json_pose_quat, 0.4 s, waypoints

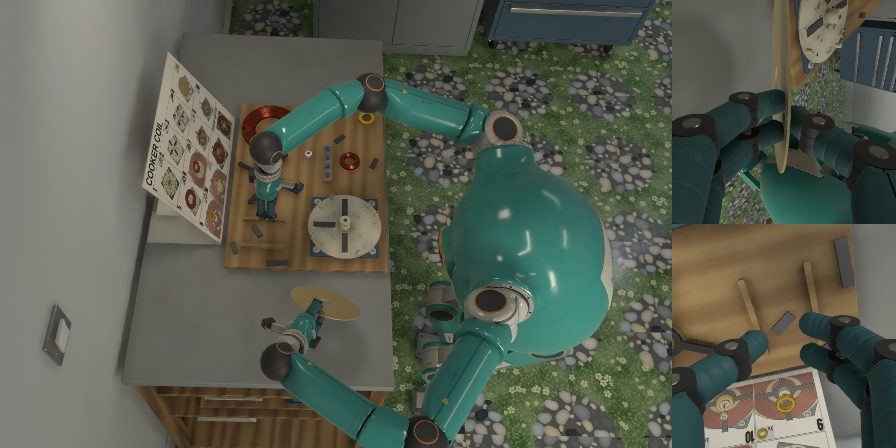R 601 -29 156, -1 1 -100, 7 100 1, 20, tips 0 -19 145, 12 18 146, -12 18 147. L 447 237 177, -21 -74 -64, -17 -62 77, 0, tips 0 8 145, 12 -6 146, -12 -6 146. Base. Camera 383 821 1552, 3 -51 -86, -99 -14 4
{"right": {"position": [0.601, -0.029, 0.156], "rotation": [0.005, -0.035, -0.999, -0.005], "gripper": 0.020, "thumb": [0.000, -0.019, 0.145], "index": [0.012, 0.018, 0.146], "middle": [-0.012, 0.018, 0.147]}, "left": {"position": [0.447, 0.237, 0.177], "rotation": [0.420, 0.897, -0.121, -0.059], "gripper": 0.000, "thumb": [0.000, 0.008, 0.145], "index": [0.012, -0.006, 0.146], "middle": [-0.012, -0.006, 0.146]}, "base": [0.000, 0.000, 0.000]}

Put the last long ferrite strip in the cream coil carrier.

{"right": {"position": [0.576, 0.047, 0.052], "rotation": [0.005, 0.095, -0.995, -0.023], "gripper": 0.021, "thumb": [0.000, -0.020, 0.145]}, "left": {"rotation": [0.420, 0.898, -0.120, -0.058], "thumb": [0.000, -0.005, 0.139], "index": [0.012, 0.002, 0.142], "middle": [-0.012, 0.003, 0.143]}}
